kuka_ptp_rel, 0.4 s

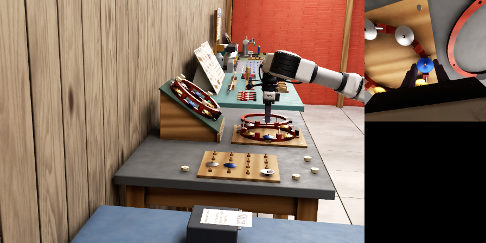R joints -15 107 93 111 76 81 -90, 592 -304 53, 0 -1 -100, -7 -100 1, 41. Torso joints 560. Base. Camera 797 1612 490, 8 -97 -23, -100 -9 1

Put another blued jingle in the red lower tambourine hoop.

PTP_REL {A1 0.21, A2 -0.87, A3 1.31, A4 0.27, A5 1.30, A6 -0.97, A7 -0.31}
GRIP(36.7)
